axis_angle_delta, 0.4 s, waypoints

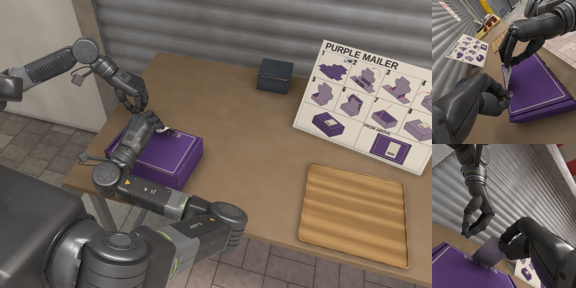R 488 2 944, 86 -2 -50, 50 -1 86, 0, tips 15 44 123, 21 52 125, 6 53 125, -12 45 119, -28 50 109. L 534 88 920, 1 -7 -100, -17 98 -7, 0, tips 14 -42 123, 22 -51 125, 4 -49 125, -13 -51 122, -28 -53 109. Base. Camera -108 -457 1651, 62 27 -74, 40 -92 1

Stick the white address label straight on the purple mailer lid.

right position: -3.3 0.0 -3.1; rotation: -0.47 0.70 0.54 0.1; gripper: 0.1; thumb: 0.3 2.8 -1.5; index: -0.3 -2.5 -1.3; middle: -0.1 -1.3 -0.8; ring: 0.0 0.0 0.0; little: 0.0 0.1 0.0
left position: -0.3 -4.1 -1.5; thumb: 0.1 -0.3 0.0; index: 0.0 0.2 -0.1; middle: 0.1 0.0 0.0; ring: 0.0 -0.1 0.0; little: 0.0 0.0 0.0
base: 0.0 0.0 0.0
